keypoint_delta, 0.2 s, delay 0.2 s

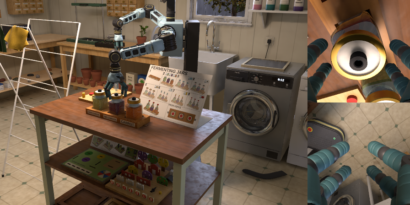R -285 448 2493, 0 100 0, -33 0 95, 22, tips 19 -19 131, 19 19 131, -19 19 131, -19 -19 131. L -208 540 1624, 0 100 1, -84 0 -54, 77, tips 18 46 131, 19 -47 131, -19 -46 131, -19 46 131. Base. Camera 678, 0 34 94, 100 -1 0

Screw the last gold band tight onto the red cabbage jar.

R500500500502500496499500504t500499500i500500500m500500500r500500500 L500500500538500478461500521t500494500i500505500m500506500r500495500
